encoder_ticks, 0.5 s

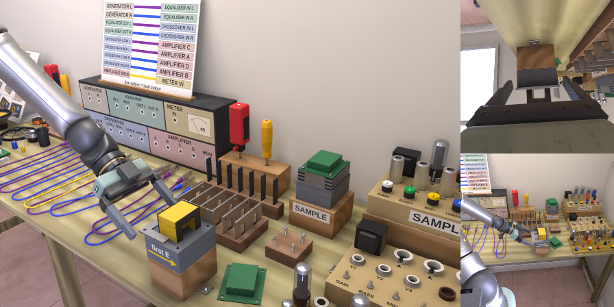R joints -40 47 -52 127 -47 27 -48, 438 -206 111, -1 -81 -59, 100 0 0, 104. Torso joints 515. Camera 22 -727 539, 72 56 -41, 61 -79 -3
1596,2579,1461,3488,1516,2357,1506,104,515

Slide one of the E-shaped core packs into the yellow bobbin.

1670,2477,1522,3490,1554,2358,1415,104,514
